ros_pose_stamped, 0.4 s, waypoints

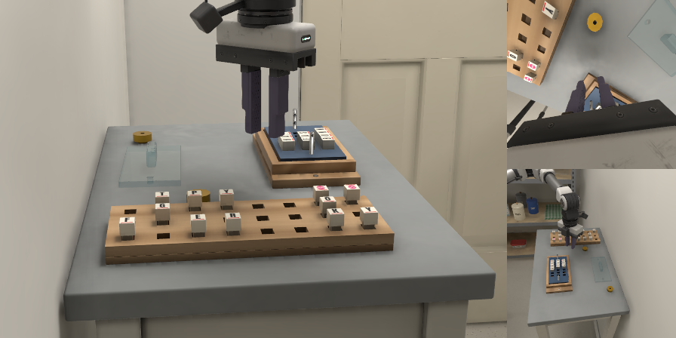R 620 -240 941, 0 0 -100, 42 -91 0, 24. Base. Camera 1052 552 1168, -44 -84 -30, -88 47 0
pose: {position: {x: 0.6196, y: -0.2401, z: 0.9408}, orientation: {x: 0.977, y: 0.215, z: -0.002, w: 0.001}}
gripper: {position: 0.0240}
base: {forward: 0.0000, left: 0.0000, turn_left: 0.000}

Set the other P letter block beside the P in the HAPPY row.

pose: {position: {x: 0.7058, y: -0.1889, z: 0.9388}, orientation: {x: 0.997, y: -0.077, z: 0.001, w: 0.001}}
base: {forward: -0.0002, left: 0.0000, turn_left: 0.000}
